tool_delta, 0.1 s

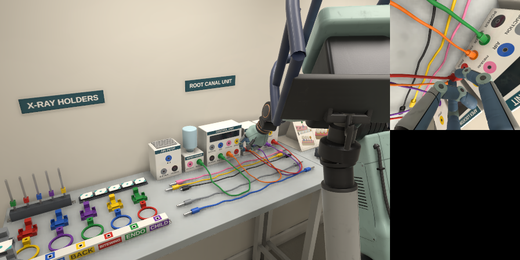R 215 480 1017, -28 81 52, -39 -58 71, 19, tips 0 28 102, 12 1 145, -13 1 145. Base. Camera 553, -1 36 93, 100 2 0

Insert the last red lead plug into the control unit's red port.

R500502505500500500485t500500500i482496490m518497492
